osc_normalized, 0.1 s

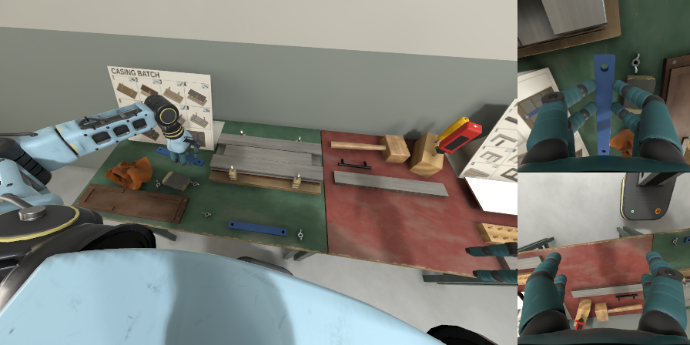R 244 -402 291, 0 0 -100, 0 100 0, 112, tips 19 -66 131, 19 66 131, -19 66 131, -19 -66 131. L 426 384 86, 1 0 -100, -100 7 -1, 18, tips 18 18 130, 19 -17 130, -19 -17 130, -19 18 130. Base. Head 16 58. Camera 118 19 619, 51 15 -85, 27 -96 0

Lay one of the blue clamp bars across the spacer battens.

[0.003, 0.000, -0.001, 0.000, 0.000, 0.000, -1.00, 0.000, 0.000, 0.000, 0.000, 0.000, 0.000, 0.000, 0.000, 0.000, 0.000, 0.000, 0.000, 0.007, -0.018, 0.063, -0.001, -0.001, -0.108, 0.94, 0.000, 0.000, 0.000, 0.000, 0.000, 0.000, 0.000, 0.000, 0.000, 0.000, 0.000, 0.000, 0.000, 0.000, 0.000, 0.000, 0.000]
